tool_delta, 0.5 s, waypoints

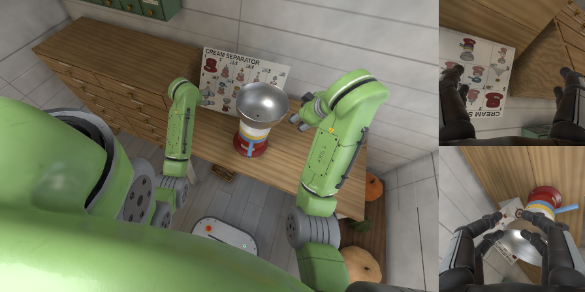R 270 452 365, 10 84 53, -67 45 -59, 29, tips 18 -22 146, 18 23 147, -18 23 147, -18 -23 147. L -112 602 573, 0 77 64, -100 0 0, 126, tips 19 83 141, 18 -83 141, -18 -83 141, -18 83 141. Base. Camera 787, 0 88 48, 100 0 0

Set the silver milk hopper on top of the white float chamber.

R553447510516503580501t500500500i500500499m500499499r500500500 L500500500t500500500i500500500m500500500r500501500 B499500500
